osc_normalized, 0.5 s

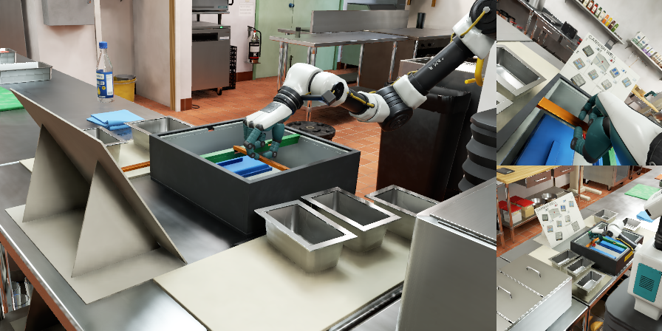R 545 -407 1013, 23 3 -97, 97 -2 23, 6, tips 17 32 107, 18 61 108, 6 45 63, -10 43 56, -22 42 51. Base. Camera 1256 366 1395, -62 -70 -35, -76 65 4

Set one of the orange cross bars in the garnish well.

[-0.027, -0.008, -0.017, 0.009, 0.053, 0.000, 1.00, 0.000, 0.000, 0.000, 0.000, 0.000, 0.000, 0.000, 0.000, 0.000, 0.000, 0.000, 0.000, 0.000, 0.000, 0.000, 0.000, 0.000, 0.000]
